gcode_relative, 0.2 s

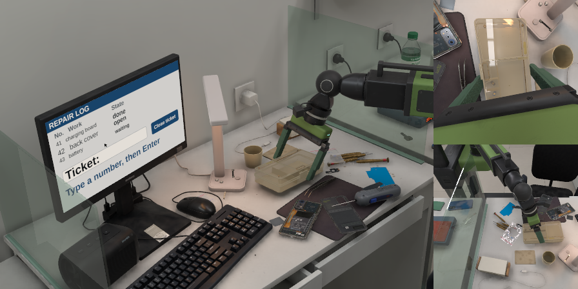R 426 -573 40, 34 -17 -92, 14 -96 23, 106. Camera 1571 524 1010, -54 -68 -49, -76 65 -5

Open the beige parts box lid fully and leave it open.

G91 G1 X0.0 Y-0.1 Z-5.0 A-0.2 B0.0 C0.0 S90.0
